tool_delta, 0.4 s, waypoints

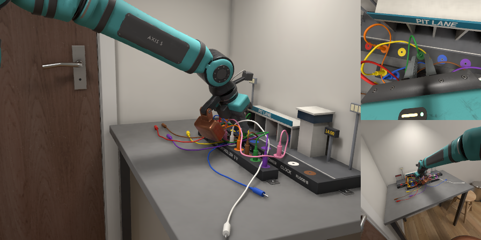R 185 283 1019, 43 82 38, 67 0 -75, 19. Camera 342, 0 25 97, 100 -1 0

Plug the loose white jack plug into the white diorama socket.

R494506398502496499500
